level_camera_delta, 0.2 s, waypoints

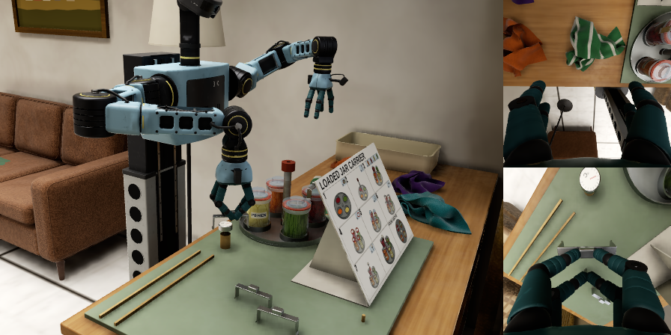R -32 443 1009, -1 100 0, 98 1 22, 16, tips 18 -16 130, 19 16 130, -19 6 127, -19 -5 127. L 245 302 1585, 0 100 0, -52 0 -86, 112, tips 19 66 131, 19 -66 131, -19 -66 131, -19 66 131. Base. Camera 611, 1 31 95, 100 -3 0

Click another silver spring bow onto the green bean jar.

R553482548501475499485t500514494i500477489m500488493r500513493 L500500500500500500500 B500500500
